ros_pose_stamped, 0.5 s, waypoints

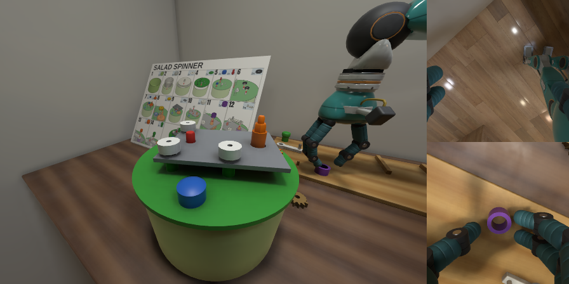R 381 -362 48, 0 1 -100, 42 91 1, 33, tips 0 -26 145, 12 24 146, -12 24 147. L 233 419 302, 1 0 -100, -1 -100 0, 112, tips 0 65 146, 12 -64 147, -12 -64 147. Base. Head -18 24. Camera 196 -29 216, 87 -28 -41, -31 -95 0
right_pose: {position: {x: 0.3811, y: -0.3617, z: 0.0483}, orientation: {x: 0.217, y: 0.976, z: 0.006, w: 0.000}}
right_gripper: {position: 0.0335}
right_thumb: {thumb_x: 0.0000, thumb_y: -0.0263, thumb_z: 0.1453}
right_index: {index_x: 0.0115, index_y: 0.0241, index_z: 0.1461}
right_middle: {middle_x: -0.0115, middle_y: 0.0245, middle_z: 0.1467}
left_pose: {position: {x: 0.2332, y: 0.4193, z: 0.3018}, orientation: {x: -1.000, y: 0.004, z: -0.007, w: 0.002}}
left_gripper: {position: 0.1124}
left_thumb: {thumb_x: 0.0000, thumb_y: 0.0655, thumb_z: 0.1458}
left_index: {index_x: 0.0115, index_y: -0.0639, index_z: 0.1469}
left_middle: {middle_x: -0.0115, middle_y: -0.0641, middle_z: 0.1468}
base: {forward: 0.0000, left: 0.0000, turn_left: 0.000}
head: {pan: -0.316, tilt: 0.421}

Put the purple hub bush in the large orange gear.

right_pose: {position: {x: 0.3816, y: -0.3622, z: 0.0283}, orientation: {x: 0.217, y: 0.976, z: 0.007, w: -0.001}}
right_gripper: {position: 0.0319}
right_thumb: {thumb_x: 0.0000, thumb_y: -0.0243, thumb_z: 0.1452}
right_index: {index_x: 0.0115, index_y: 0.0228, index_z: 0.1461}
right_middle: {middle_x: -0.0115, middle_y: 0.0226, middle_z: 0.1467}
left_pose: {position: {x: 0.2332, y: 0.4192, z: 0.3019}, orientation: {x: -1.000, y: 0.004, z: -0.007, w: 0.002}}
left_thumb: {thumb_x: 0.0000, thumb_y: 0.0664, thumb_z: 0.1460}
left_index: {index_x: 0.0115, index_y: -0.0643, index_z: 0.1471}
left_middle: {middle_x: -0.0115, middle_y: -0.0645, middle_z: 0.1469}
